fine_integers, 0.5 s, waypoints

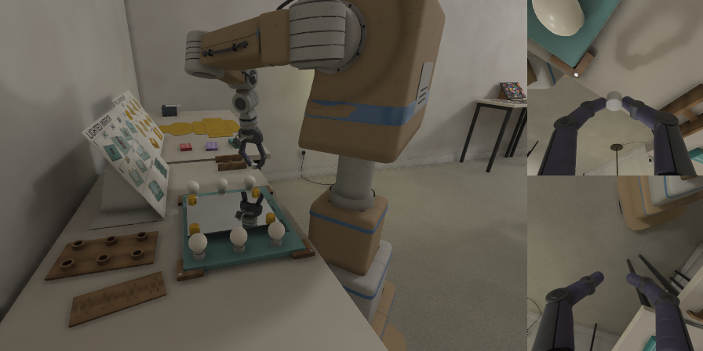R 241 -380 171, 0 0 -100, 33 95 0, 31, tips 0 -24 146, 0 24 147. L 364 -10 75, 3 -21 -98, 100 7 1, 18, tips 0 16 145, 0 -18 146. Base. Camera -188 734 425, 52 -76 -39, -82 -57 1
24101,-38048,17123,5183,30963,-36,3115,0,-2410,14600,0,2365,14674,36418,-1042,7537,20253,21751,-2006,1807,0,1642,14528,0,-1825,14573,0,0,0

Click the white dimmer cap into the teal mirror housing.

24083,-38023,17154,5182,30950,-48,3123,0,-2362,14612,0,2406,14652,25247,8071,8334,26023,15397,-2717,349,0,552,14122,0,-180,13949,-4,-5,-5
